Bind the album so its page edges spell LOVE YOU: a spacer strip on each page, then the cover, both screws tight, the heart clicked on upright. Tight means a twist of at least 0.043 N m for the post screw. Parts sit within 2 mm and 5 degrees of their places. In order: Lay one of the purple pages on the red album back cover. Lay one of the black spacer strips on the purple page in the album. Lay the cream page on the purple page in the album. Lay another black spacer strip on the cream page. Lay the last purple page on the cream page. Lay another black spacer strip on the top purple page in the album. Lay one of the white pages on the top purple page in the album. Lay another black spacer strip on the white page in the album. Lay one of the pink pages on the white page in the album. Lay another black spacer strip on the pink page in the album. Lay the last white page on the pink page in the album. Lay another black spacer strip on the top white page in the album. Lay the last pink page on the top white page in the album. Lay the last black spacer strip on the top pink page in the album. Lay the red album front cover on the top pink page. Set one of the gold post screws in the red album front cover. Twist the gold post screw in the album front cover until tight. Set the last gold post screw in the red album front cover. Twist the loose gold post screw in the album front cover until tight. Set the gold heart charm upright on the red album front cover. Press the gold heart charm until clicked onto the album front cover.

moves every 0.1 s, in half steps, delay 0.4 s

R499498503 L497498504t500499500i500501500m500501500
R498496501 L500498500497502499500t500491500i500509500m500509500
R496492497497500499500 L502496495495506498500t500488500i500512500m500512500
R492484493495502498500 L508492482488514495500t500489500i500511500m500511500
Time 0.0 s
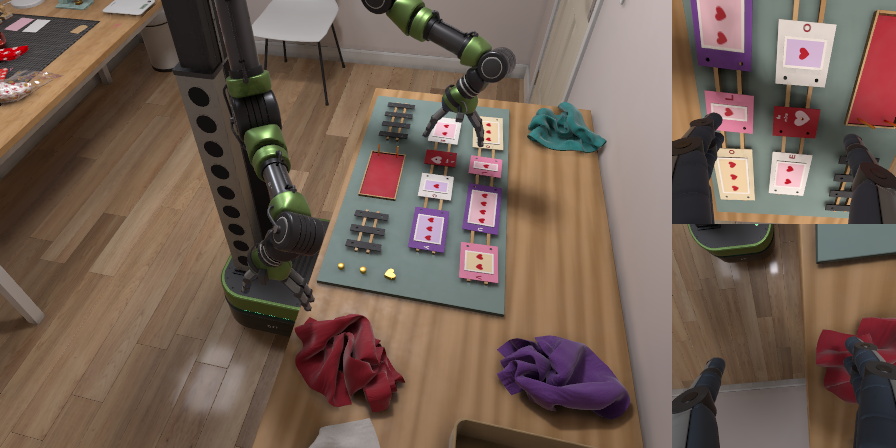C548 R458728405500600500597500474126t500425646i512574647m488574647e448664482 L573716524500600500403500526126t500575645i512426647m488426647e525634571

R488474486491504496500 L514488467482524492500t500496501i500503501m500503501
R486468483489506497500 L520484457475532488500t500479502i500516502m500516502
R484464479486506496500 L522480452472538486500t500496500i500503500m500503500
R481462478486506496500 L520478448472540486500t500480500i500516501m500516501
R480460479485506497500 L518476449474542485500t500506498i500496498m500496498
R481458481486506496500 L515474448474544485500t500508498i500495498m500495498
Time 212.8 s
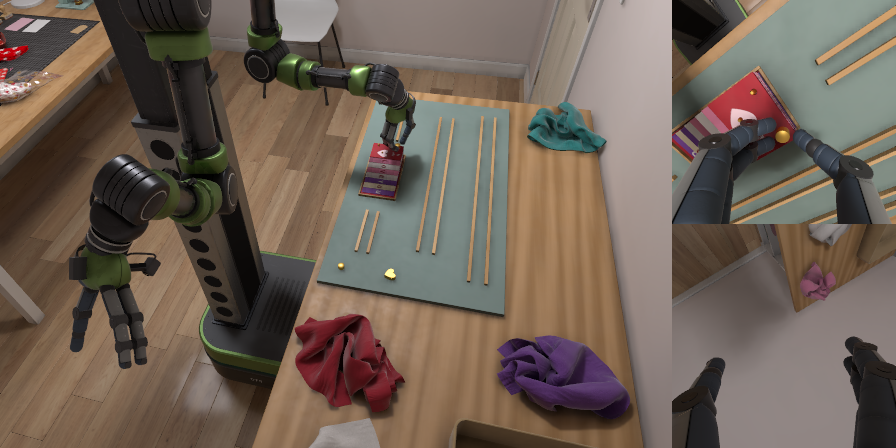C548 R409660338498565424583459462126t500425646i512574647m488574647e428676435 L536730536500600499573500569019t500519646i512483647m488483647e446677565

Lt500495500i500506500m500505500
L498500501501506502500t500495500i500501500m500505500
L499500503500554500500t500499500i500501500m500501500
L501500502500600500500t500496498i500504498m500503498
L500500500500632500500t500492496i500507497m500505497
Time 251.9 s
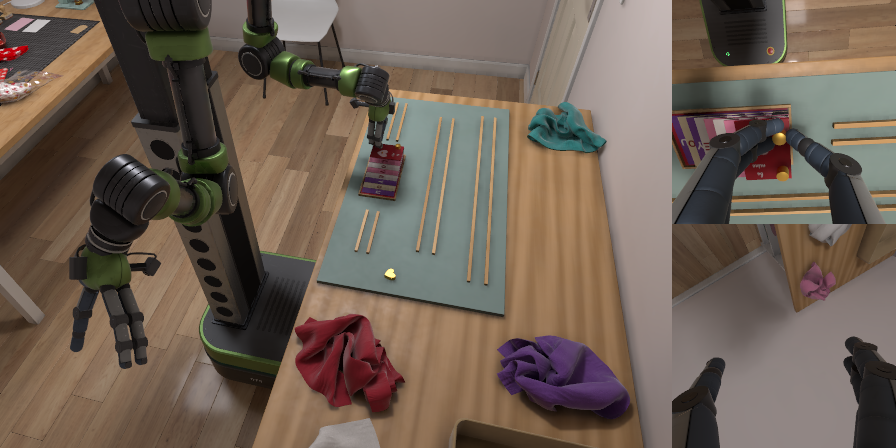C548 R410660338498565424583459462126t500425646i512574647m488574647e428676435 L523730540499600500548501588005t500510646i512492646m488483646e442676568

L498498496498614496500t500495498i500501500m500502499
L498498496497578495500t500500501i500499500m500501500
L499500498498526496500t500502501i500498500m500499500
L498500501499466498500t500503500i500496500m500497500
L496500502500418500500t500504499i500495500m500496500
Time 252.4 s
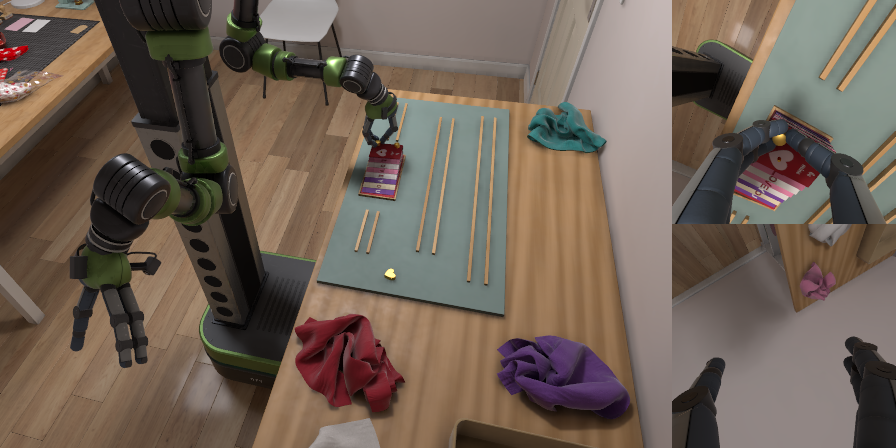C548 R410660338498565424583459462126t500425646i512574647m488574647e428676436 L523730540498600501600502509003t500509645i512495645m488484646e429673573

L497500504500384500500t500506499i500490501m500495500
L500500504501364497500t500505499i500491501m500498500
L500498504501356497500t500504499i500493501m500501500
L502498504501352497500t500501500m500503500
L499498503502350499500
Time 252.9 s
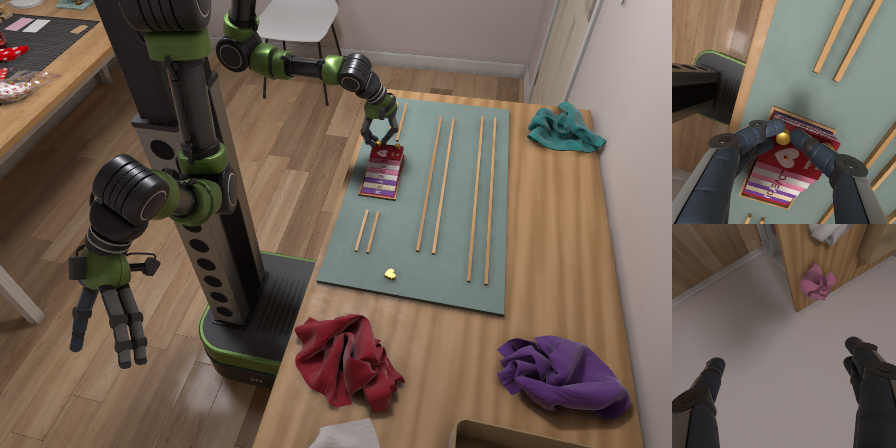C548 R409660338498565424583459462126t500425646i512574647m488574647e428676435 L523730540499600500599501511012t500516646i512492645m488481646e427672573

L499498503502356499500t500497501i500503501m500503501
L499498503503392501500t500496500m500504500
L499498503503434501500t500495500i500504500m500504500
L496498502501470502500t500495500i500506500m500505500
Lt500495500i500506500m500499500
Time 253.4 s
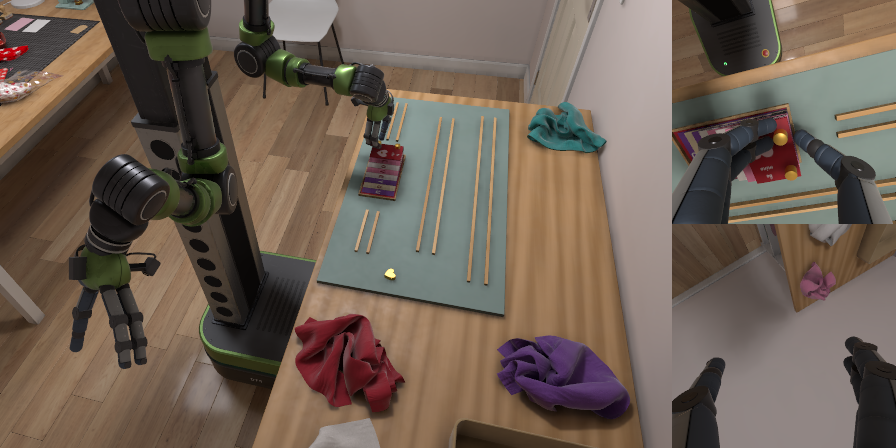C548 R409660338498565424583459462126t500425646i512574647m488574647e428676435 L522731540500600499545501589020t500519645i512483646m488482646e439676570

Lt500495500m500499500
L499500503t500495500i500501500
Lt500499499i500502499m500502499
Lt500496498i500505498m500506498
Lt500494497i500508497m500508498
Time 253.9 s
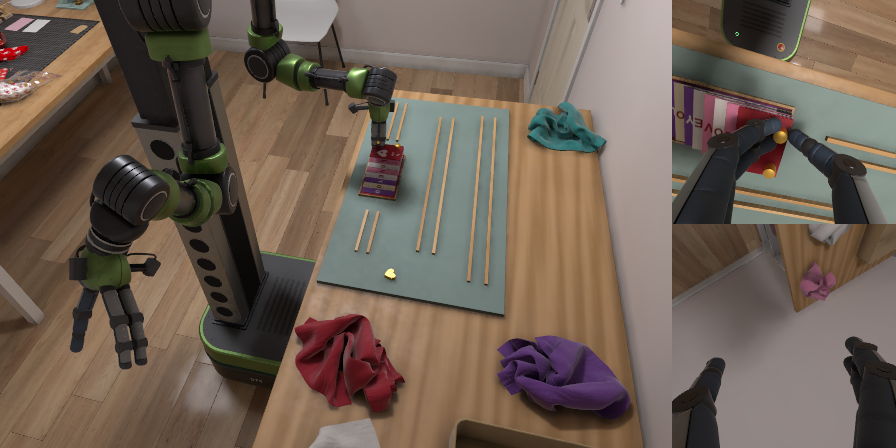C548 R410660338498565424583459462126t500425646i512574647m488574647e428676435 L522730540500600500508500600009t500512646i512489647m488484647e446677566

Lt500492497i500508497m500508498
L501500502t500494497i500506497m500506498
Li500504498
hold
Lt500494498i500503499
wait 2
L501500502500546500500
L503500501500590500500
L503500501500628500500
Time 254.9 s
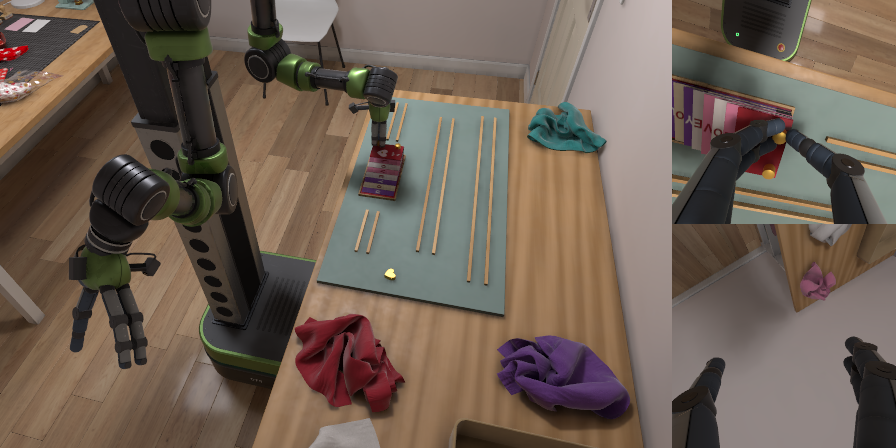C548 R409660338498565424583459462126t500425646i512574647m488574647e428676435 L522730540500600500508500600004t500510645i512492646m488485646e447677566

L502500499500642500500
L500500500499648498500
L499498498499648498500t500492496i500505498m500507498
L499498498499640498500t500491496i500506498
L499500498499632498500i500505498
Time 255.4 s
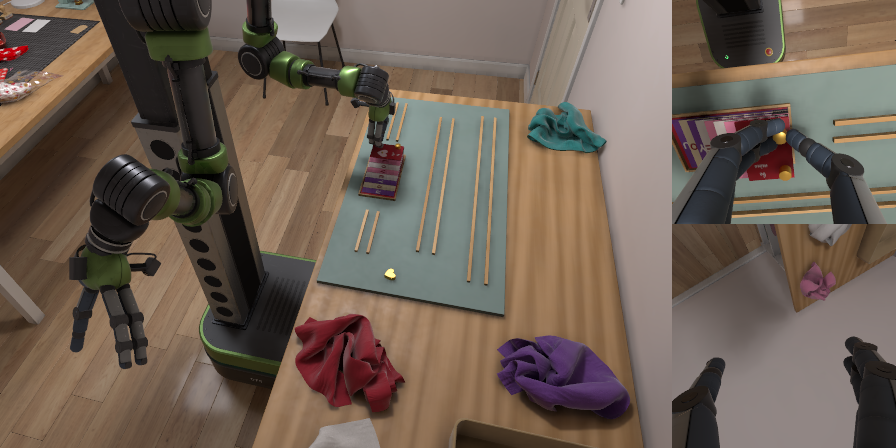C548 R410660338498565424583459462126t500425646i512574647m488574647e428676435 L523730540499600500552501586004t500511645i512492646m488486646e442676569

L502500499498606496500t500496498i500502499m500503499
L504498498498570496500t500500501i500499500m500499500
L502500499498512496500t500502500i500497500m500498500
L501500502497454499500t500503500i500497500m500497500
L499500503498408501500t500504500i500496500m500496500
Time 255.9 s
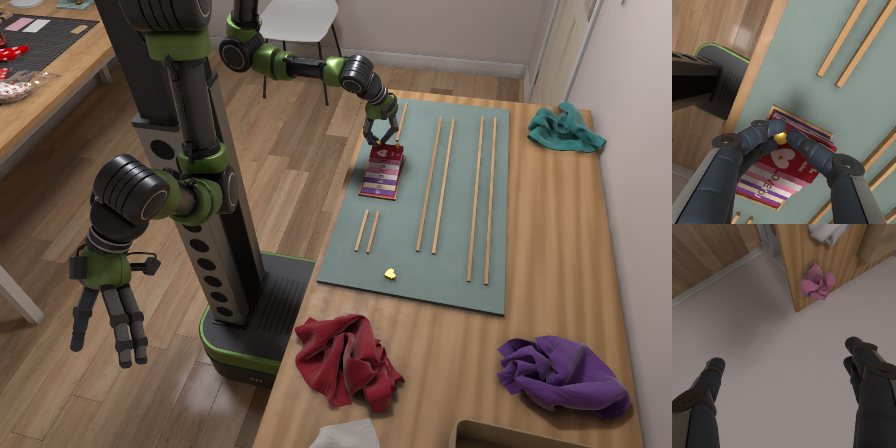C548 R410660338498565424583459462126t500425646i512574647m488574647e428676435 L523730540498600501600502505004t500511645i512493646m488487646e428673573

L500500504500378500500t500505500i500491500m500495500
L502498504502362499500t500504500i500491500m500497500
L502498504501354497500i500494500m500501500
L500498504501350497500i500498500
L497498504502350499500t500501500
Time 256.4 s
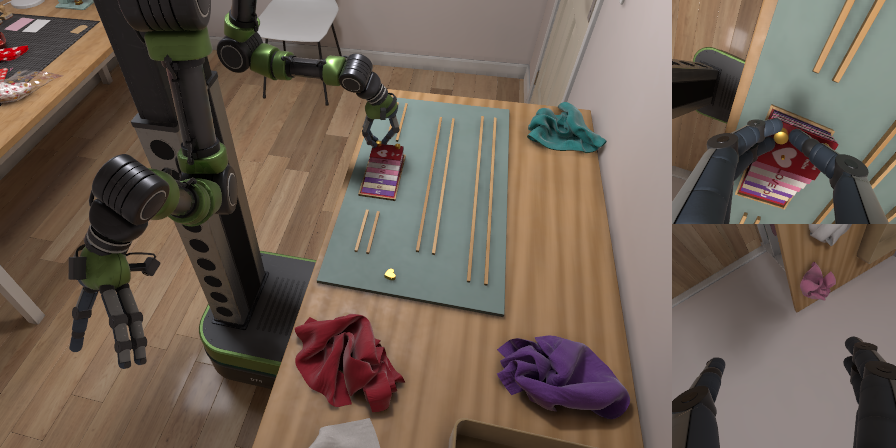C548 R409660338498565424583459462126t500425646i512574647m488574647e428676435 L523731540499600500599501514012t500515645i512489646m488483646e427672572

L497498504503362501500t500495500i500504500m500504500
L497498504503400501500t500495500m500504500
L499498503503442501500t500495500i500504500m500504500
L499498503501474502500t500495500i500499500m500504500
L498500501501504502500t500495500m500504500
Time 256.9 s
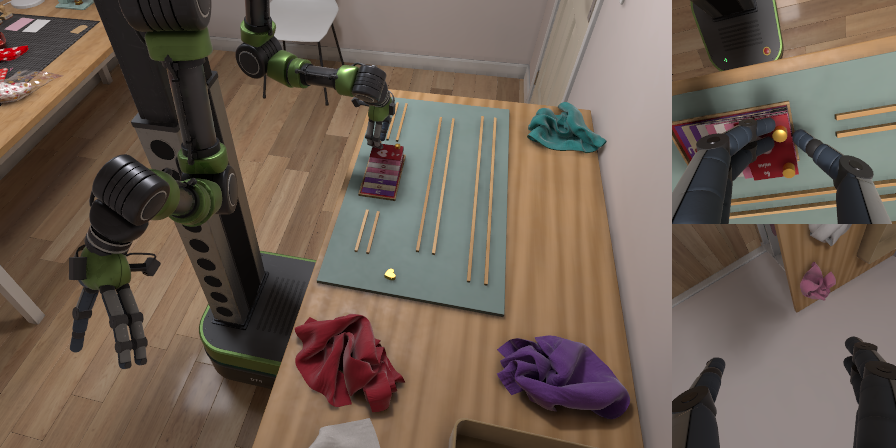C548 R409660338498565424583459462126t500425646i512574647m488574647e428676435 L523731540500600499542501591019t500518645i512482646m488482646e440676569

L498500501498552501500t500495500m500504500
L500500500498598501500t500501500m500502500
L500500500500630500500t500496498i500503499m500502499
L500500500500644500500t500493496i500506498m500504498
L500498500502648499500t500489495i500508497m500506497
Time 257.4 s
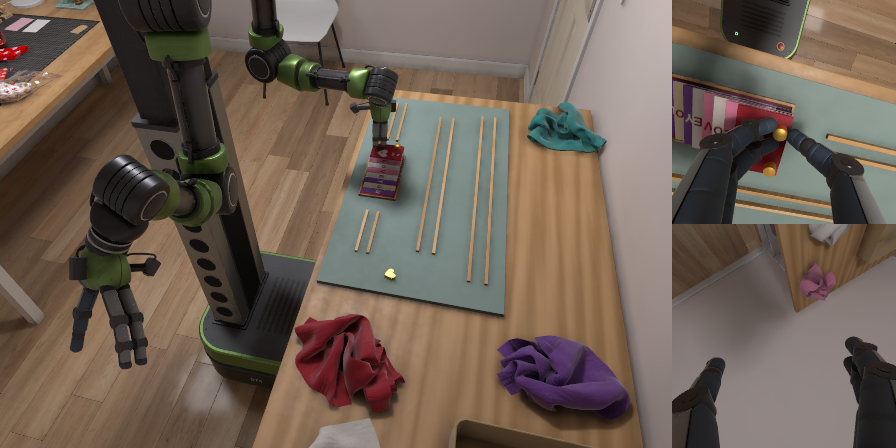C548 R410660338498565424583459462126t500425646i512574647m488574647e428676435 L523730540500600500511500599008t500511646i512484646m488488647e447677565

L500498500499648498500t500491496i500507498
L498498501499640498500
L498498501498630496500t500493497i500506498m500504498
L501498502500600496500t500497499i500502499m500502499
L502498504499562494500t500501500i500499500m500499500
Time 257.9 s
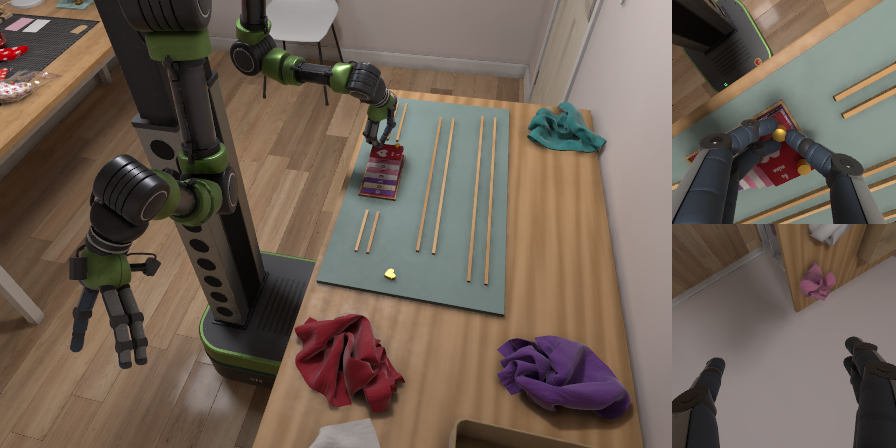C548 R410660338498565424583459462126t500425646i512574647m488574647e428676435 L524731539498600500584501555005t500509645i512485646m488490646e436675572

L500498504498502496500t500502500i500498500m500498500
L499500507499446498500t500503500i500497500m500497500
L498500505500402500500t500503500i500496500m500496500
L499500507500374500500i500498500
L501498506499360498500t500502500i500502500
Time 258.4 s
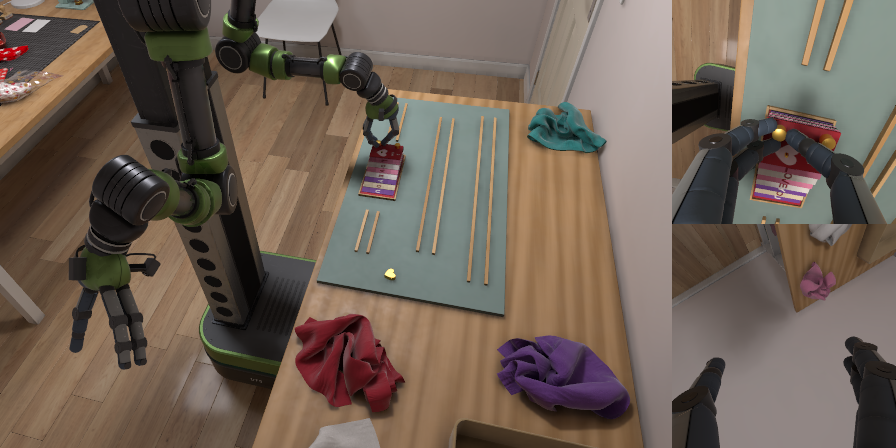C548 R409660338498565424583459462126t500425646i512574647m488574647e428676435 L524730539500600501599500486007t500511645i512484646m488489646e426672572

L502498504501352497500t500501499
L501498502501350497500i500503500
L499498503502350499500
L499498503503370501500t500497501i500504501m500503501
L499498503503410501500t500498501
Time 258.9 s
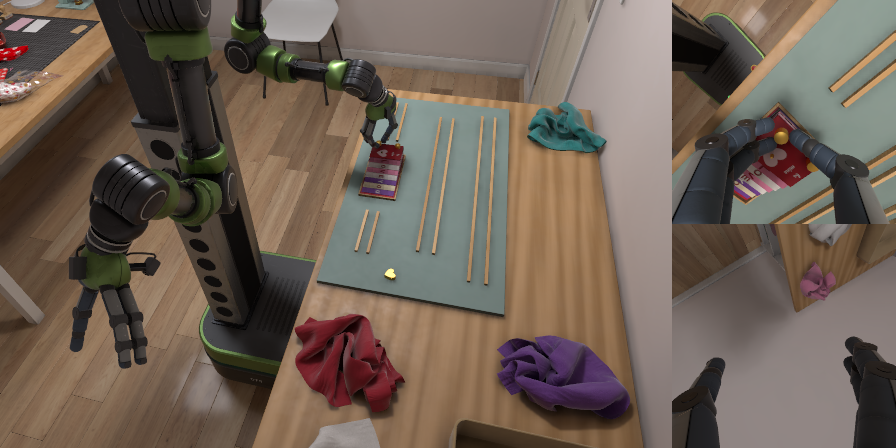C548 R409660338498565424583459462126t500425646i512574647m488574647e428676435 L523731540499600499584501554014t500515645i512482646m488485646e432674573

L498498501501450502500t500497501i500505500m500503501
Lt500496500i500499499m500505500
L498500501498512501500t500495500i500499499m500505500
L501500502498562501500t500499499i500503499m500501499
L501500502498606501500t500496498i500507499m500502499
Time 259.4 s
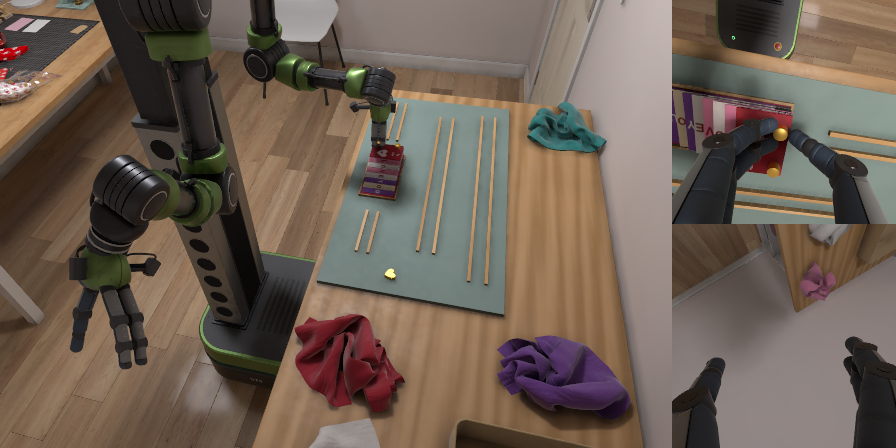C548 R410660338498565424583459462126t500425646i512574647m488574647e428676435 L523730540500600500513499599010t500513645i512485647m488487647e446677566

L500500500500634500500t500494497i500509498m500504498
L500498500502644499500t500493497
L500498500501648497500t500493497i500508497m500505498
L500498500499646498500t500492496i500508497
L500498500499638498500t500491496i500509497
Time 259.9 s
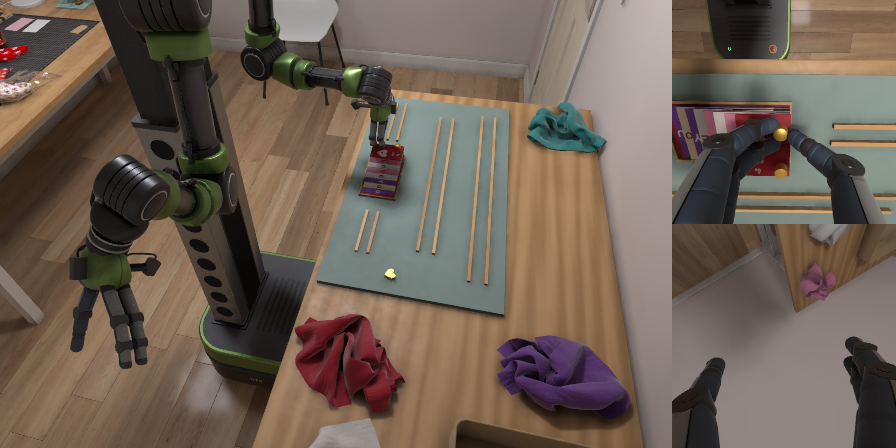C548 R410660338498565424583459462126t500425646i512574647m488574647e428676435 L524731540499600499542501591006t500511645i512486647m488490646e444677567

L500498500498626496500t500494498i500506498m500503499
L501498502498592496500t500498499i500502499m500501499
L500498504498550496500t500501500i500499500m500499500
L500498504499488498500t500502500i500498500m500498500
L498500505499436498500t500504500i500497500m500497500
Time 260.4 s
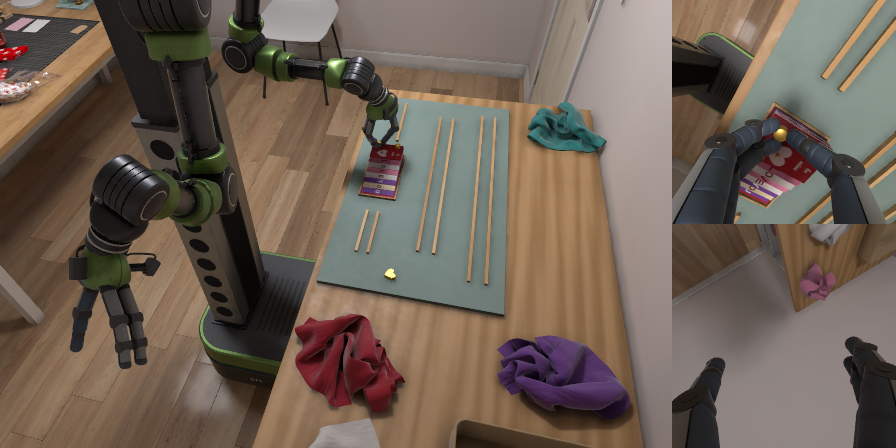C548 R409660338498565424583459462126t500425646i512574647m488574647e428676435 L524731539498600501599502515005t500511645i512487647m488491646e430673573

L498500505500394500500t500504500i500496500m500496500
L501500506499370498500t500505500i500497500m500494500
L503498505501358497500
L502498504501352497500
L499498503502350499500
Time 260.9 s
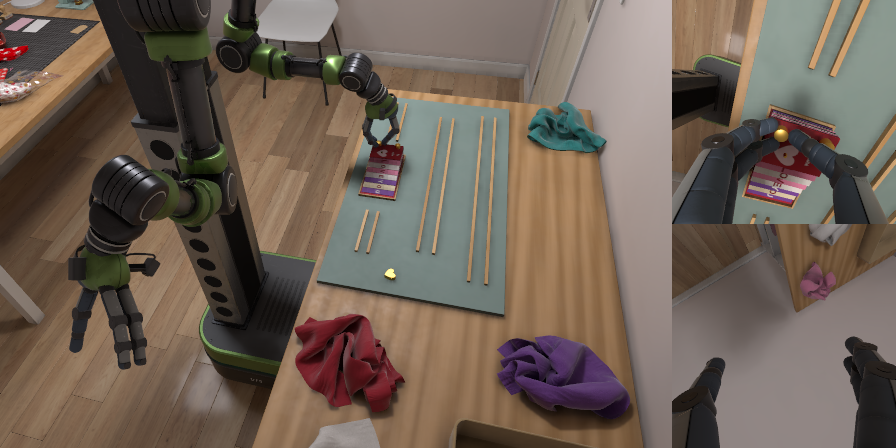C548 R409660338498565424583459462126t500425646i512574647m488574647e428676435 L523730539499600500600501505011t500514645i512484647m488488646e427672572

L498498501502350499500i500502499
L498498501503376501500t500496500i500506499m500504500
L499498503503418501500i500505500
L497498504501458502500t500496500i500504500m500504500
Lt500496500i500499500m500504500
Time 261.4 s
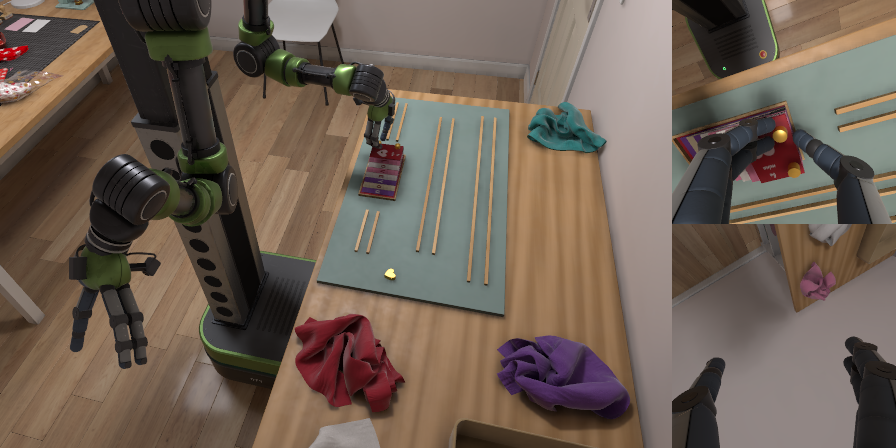C548 R409660338498565424583459462126t500425646i512574647m488574647e428676435 L523731540500600499552501585019t500518645i512482647m488482646e439675570

Lt500496500m500504500
Lt500496500m500504500
Lt500496500m500505500
Lt500501500m500505500
L498500501500502500500m500506500
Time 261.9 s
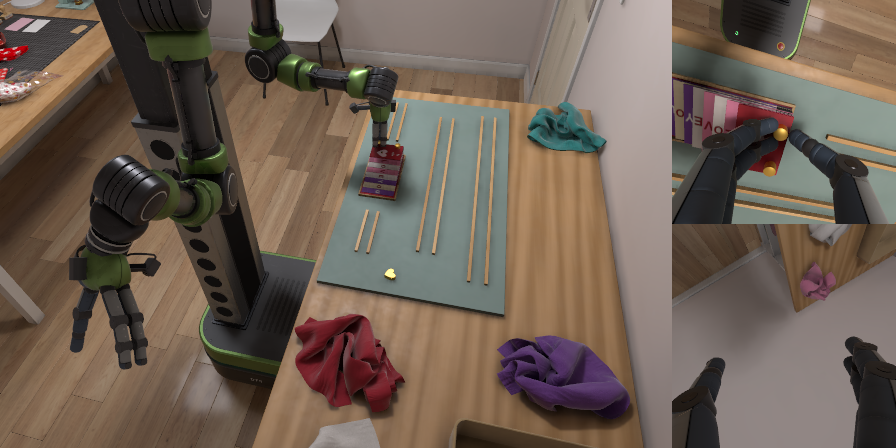C548 R409660338498565424583459462126t500425646i512574647m488574647e428676435 L523730540500600500508500600010t500513645i512485647m488487646e447677565

L500500500500536500500t500499500i500501500m500502500
L500502500500582500500t500494498i500504499m500504498
L501500502500620500500t500493498
L501500502500640500500t500492497i500505498m500504497
L500498500500646500500t500492497i500505498m500504498
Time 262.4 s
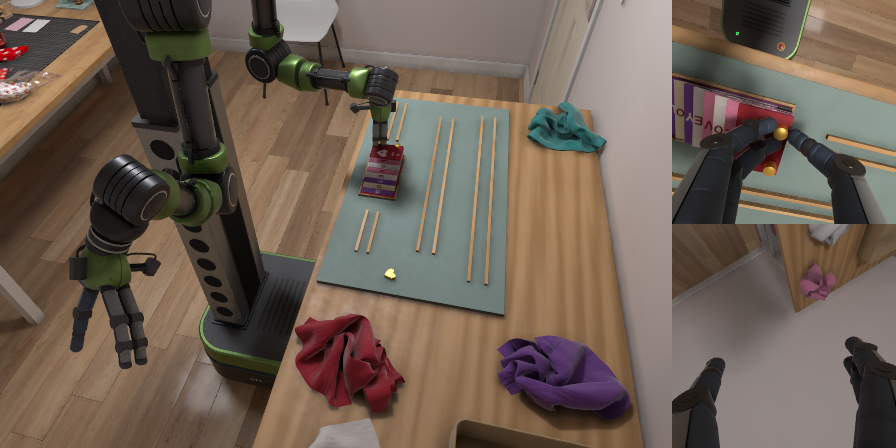C548 R410660338498565424583459462126t500425646i512574647m488574647e428676435 L523730540500600500508500600008t500513646i512484647m488491648e447677565

L498500501499648498500t500492497i500506498m500505498
L498498501499642498500i500507498m500506498
L498500501499636498500t500491496i500507497
L499498503498614496500t500495498i500504499m500503499
L499498503498578496500t500499500i500501500m500500499
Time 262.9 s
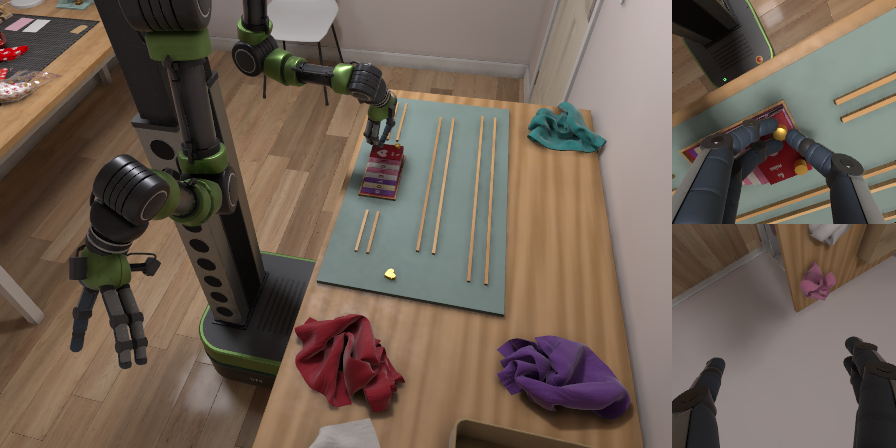C548 R410660338498565424583459462126t500425646i512574647m488574647e428676435 L524731539498600500579501561004t500510645i512485646m488492646e437675571

L499498503498526496500t500502500i500498500m500498500
L498500505499466498500t500503500i500497500m500497500
L498500505499418498500t500504500i500496500m500496500
L499500507500382500500t500506500i500495500m500492500
L501500506501364497500t500506500i500498500m500491500
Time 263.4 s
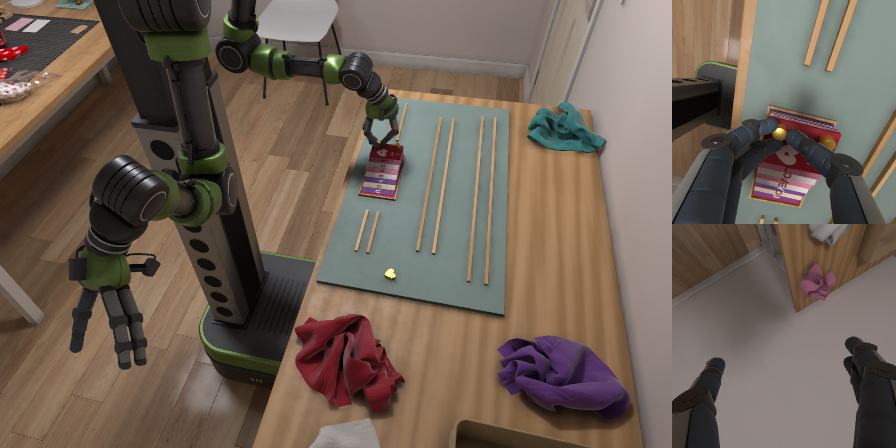C548 R409660338498565424583459462126t500425646i512574647m488574647e428676435 L524730539499600501599501487005t500510645i512484647m488492646e426672572

L502498504501354497500t500505500i500502500m500494500
L500498504501352497500t500502500m500498500
L499498503502350499500
L497498504503358501500t500495500i500504500m500503500
L496498502503392501500i500505500m500504500
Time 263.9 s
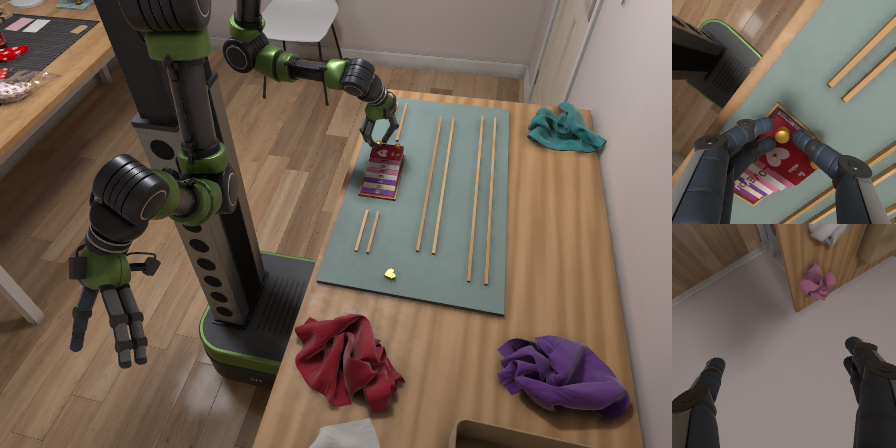C548 R409660338498565424583459462126t500425646i512574647m488574647e428676435 L523731540499600500588501547020t500518646i512480647m488483646e431673573

L498498501501434502500t500495500i500505500m500504500
L498500501501470502500t500495500i500505500m500504500
L499500503498496501500t500495500i500503500m500504500
L499500503500542500500t500495500i500500499m500504501
L501500502498588501500t500500499i500500499m500504500
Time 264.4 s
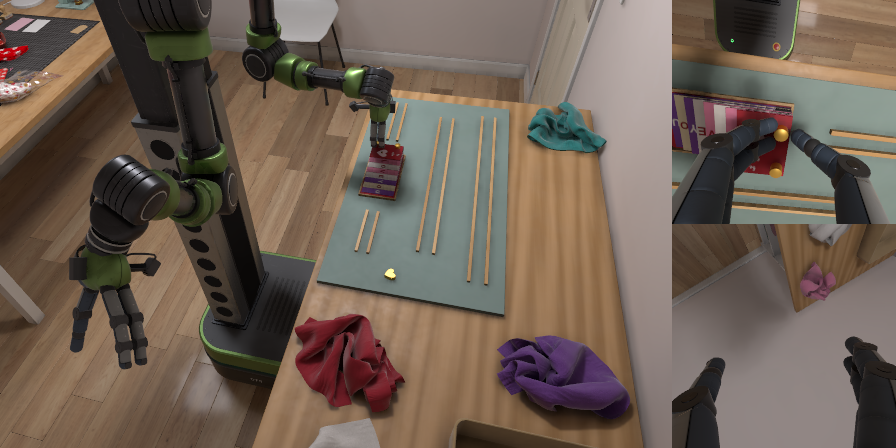C548 R410660338498565424583459462126t500425646i512574647m488574647e428676435 L523730540501600500516500599013t500516646i512485647m488485646e445677567

L500500500500626500500t500501499m500505500
L502500499500642500500t500495498i500505499m500502499
L500500500500648500500t500490497i500507498m500503498
L500498500499646498500t500487495i500509497m500504497
L500498500499640498500
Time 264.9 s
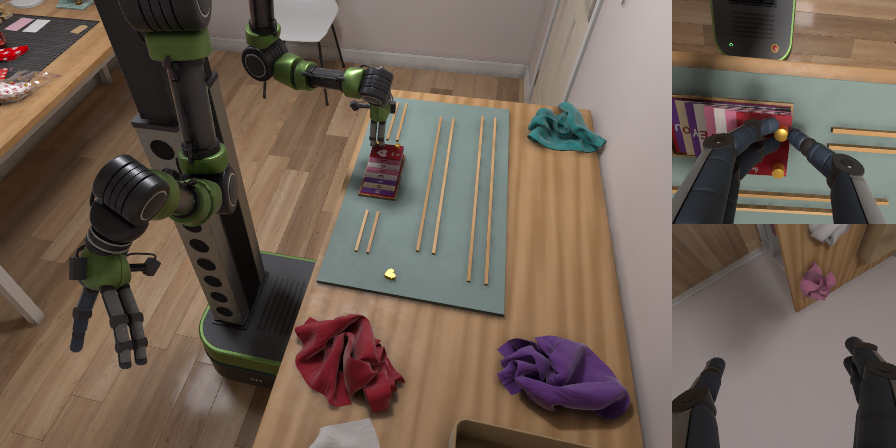C548 R410660338498565424583459462126t500425646i512574647m488574647e428676435 L523730540500600500534501594008t500513646i512486647m488489647e444677567

L497498499498634496500t500490496
L498498501498606496500t500496499i500504499m500502500
L499498503498570496500t500501500i500499500m500500501
L499498503498512496500t500502500i500498500m500498500
L498500505499456498500t500503500i500497500m500497500
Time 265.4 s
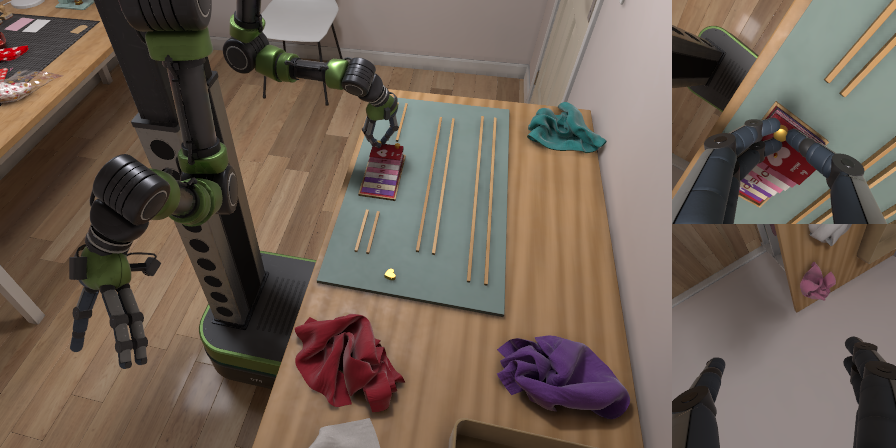C548 R410660338498565424583459462126t500425646i512574647m488574647e428676435 L524731539498600500597502523004t500511645i512487647m488491646e431674573

L498500505500410500500t500504500i500496500m500496500
L501500506500378500500t500505500m500494500
L502500504501362497500t500505500i500498500m500495500
L502498504501354497500t500503500
L499498503501350497500t500501500
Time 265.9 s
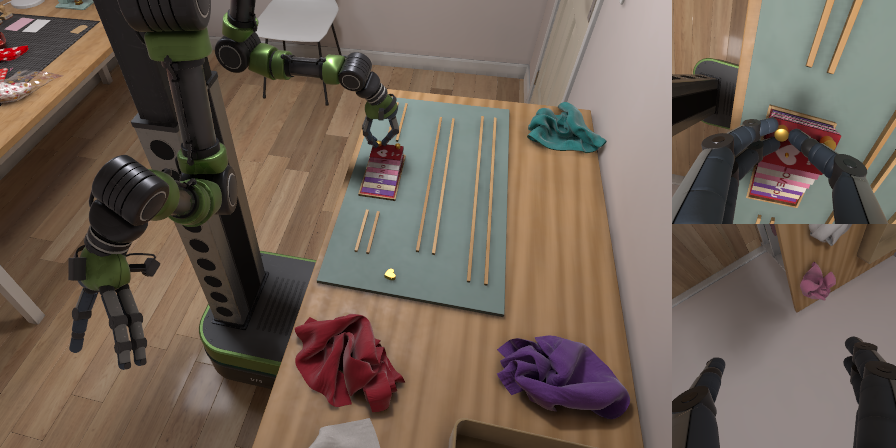C548 R409660338498565424583459462126t500425646i512574647m488574647e428676435 L523730539499600500600501499011t500514646i512485647m488488646e426672572

L499498503502350499500
L497498504503362501500t500494500i500506500m500505500
L499498503503400501500
L499498503501442502500t500494500i500506500m500505500
L498500501t500494500i500506500m500505500
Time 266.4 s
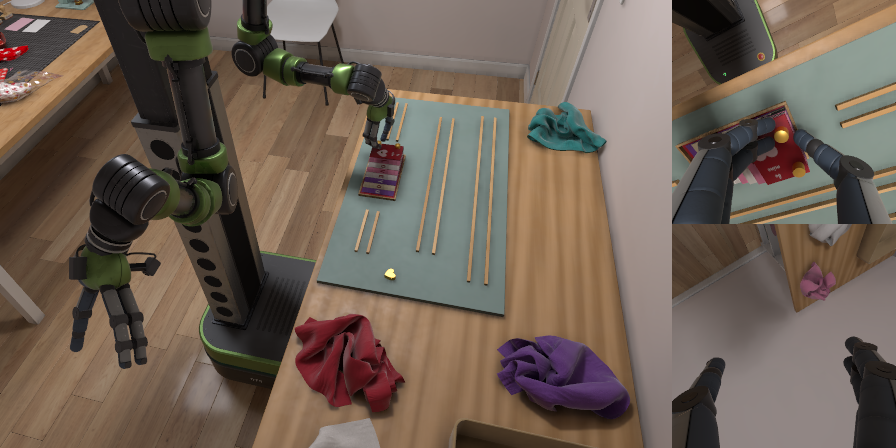C548 R409660338498565424583459462126t500425646i512574647m488574647e428676435 L523731540500600499559501581019t500519646i512482647m488483647e437675571

L498500501498504501500t500494500i500501499m500505500
L498500501500552500500t500499500m500505500
L501500502500598500500t500496498i500505498m500502499
L500500500500630500500t500492496i500509497m500503498
L500500500500644500500t500489495i500511497m500505497
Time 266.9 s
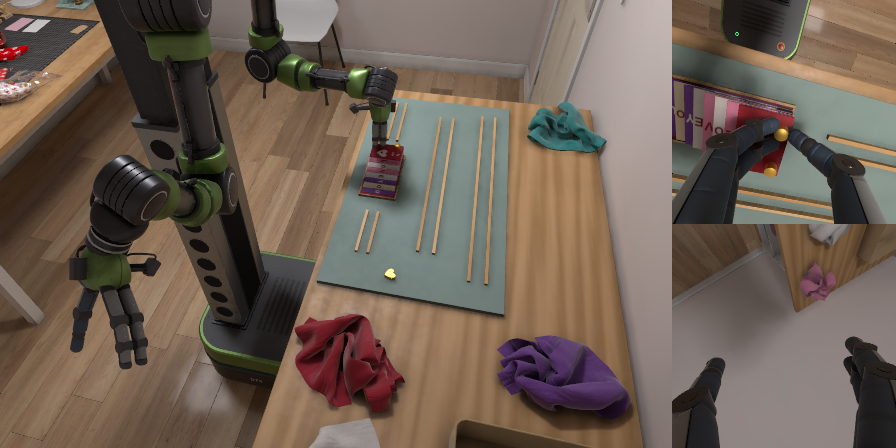C548 R410660338498565424583459462126t500425646i512574647m488574647e428676435 L523730540500600500508500600007t500512646i512487648m488489647e447677565

L500500500500648500500t500489495m500506497
L500500500499646498500
L500498500499640498500
L500498500498630496500t500491496i500508497m500505498
L500498500498598496500t500496499i500503499m500502500
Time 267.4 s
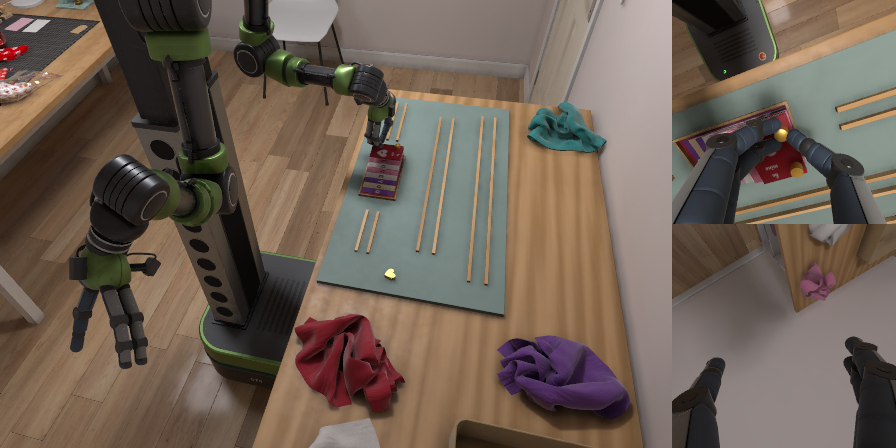C548 R410660338498565424583459462126t500425646i512574647m488574647e428676435 L523731540499600500571501570005t500511646i512488647m488491646e439675570

L501498502498560496500t500501500i500499500m500499500
L499498503498500496500t500502500i500498500m500498500
L498500505499446498500t500503500i500497500m500497500
L498500505500402500500t500504500i500496500m500496500
L500500504500374500500t500505500i500495500m500494500
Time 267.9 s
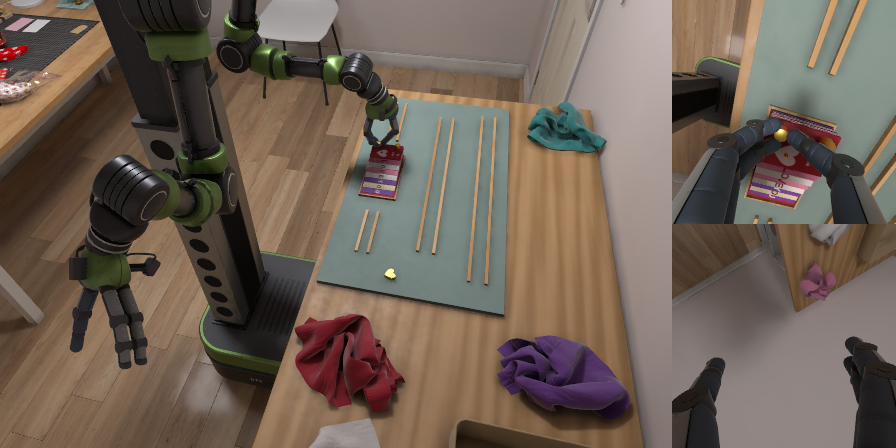C548 R409660338498565424583459462126t500425646i512574647m488574647e428676435 L524731539499600501600501491006t500512646i512488647m488490647e427672572

L502498504501360497500t500505499i500497499
L502496504501352497500t500502499i500499499m500497500
L502498504501350497500t500501500
L499498503502350499500
L499498503503370501500t500496500i500505500m500505500
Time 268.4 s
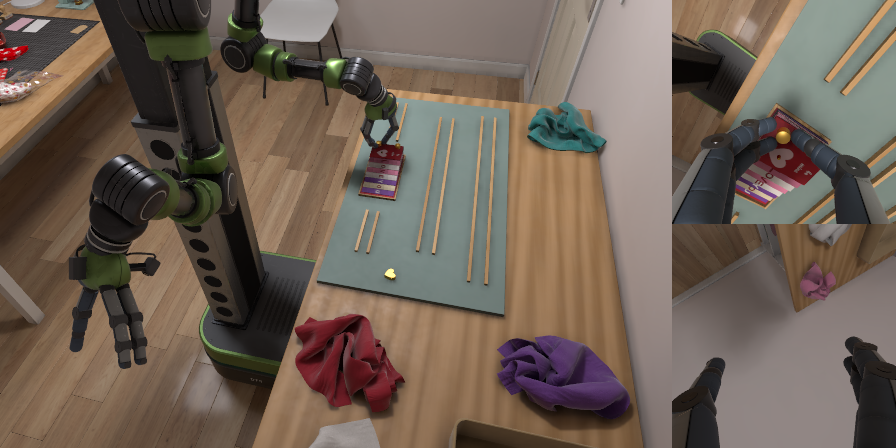C548 R409660338498565424583459462126t500425646i512574647m488574647e428676435 L523731540498600500593502536017t500517646i512483647m488485647e430673573

L498498501503410501500t500495500
L498500501501450502500t500495500i500505500m500505500
L496500502t500495500i500505500m500505500
Lt500495500i500500499m500505500
Lt500499500i500499500m500505500
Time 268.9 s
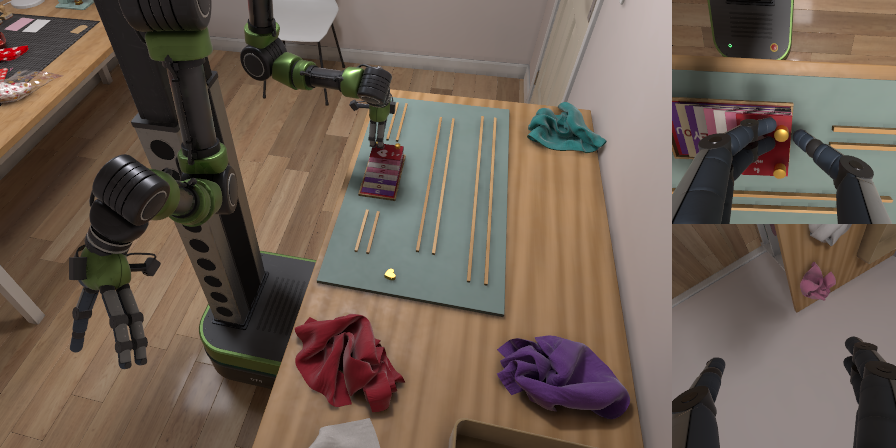C548 R410660338498565424583459462126t500425646i512574647m488574647e428676435 L523730540501600500522500598016t500517645i512484647m488485647e444677568

L499500503t500498499i500503499m500502499
Lt500495497i500507498m500504497
L499500503500504500500t500494497
L501500502500540500500t500493497m500505498
L501500502500586500500t500494498
L500498500500622500500
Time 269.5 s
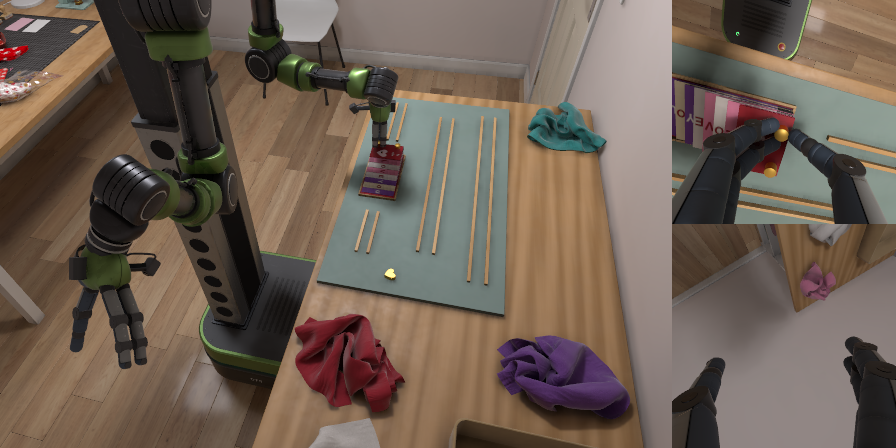C548 R409660338498565424583459462126t500425646i512574647m488574647e428676435 L523730540500600500508500600007t500513646i512487647m488489647e447677565

L500498500500640500500
L500498500499646498500t500493497i500506498m500505498
L500500500499648498500t500492497i500507498m500506498
L500498500498642496500t500491496i500508497
L500498500498634496500
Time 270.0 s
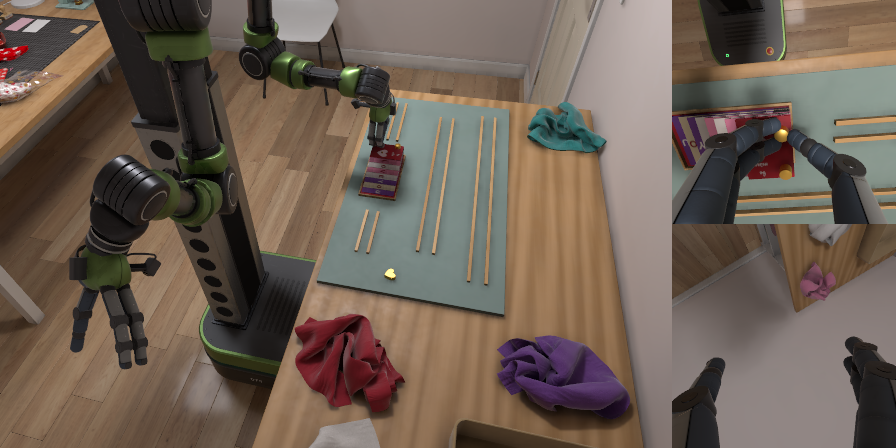C548 R410660338498565424583459462126t500425646i512574647m488574647e428676435 L523731540499600500550501587006t500512645i512488646m488490646e442676568

L500498500498610496500t500496499i500503499m500503499
L501498502498574496500t500500501i500499500m500499500
L499498503498520496500t500502500i500498500m500498500
L499498503499460498500t500503500i500497500m500497500
L498500505500412500500t500504500i500497500m500496500
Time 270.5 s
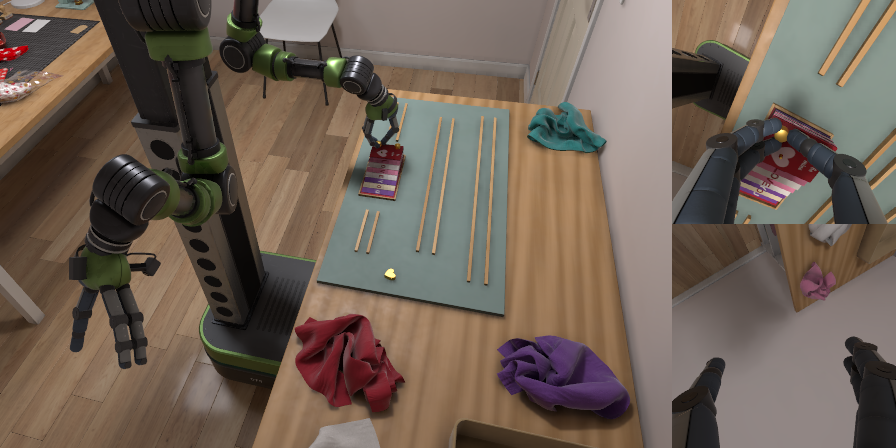C548 R409660338498565424583459462126t500425646i512574647m488574647e428676435 L523731539498600500600502507005t500512645i512489646m488491646e429673573

L500500504500380500500t500503500i500496500
L501498506501362497500
L502496504501354497500
L500498504501352497500t500501500m500498500
L499498503502350499500m500498500
